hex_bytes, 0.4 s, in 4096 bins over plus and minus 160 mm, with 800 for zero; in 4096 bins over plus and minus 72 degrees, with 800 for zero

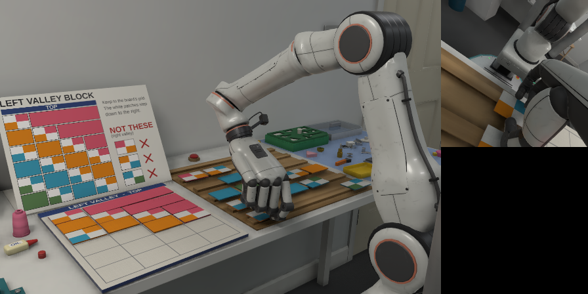R 114 469 955, -1 100 1, 60 2 -80, 26, tips 23 33 157, 24 98 156, 9 61 99, -14 57 89, -30 56 80. Base. Camera 479, 1 30 96, 100 -2 0

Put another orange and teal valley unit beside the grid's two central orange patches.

78F7D36E5800800800EC080D7FE7F08008008008007FD7CC80280B7CC7F880B7DC800800800
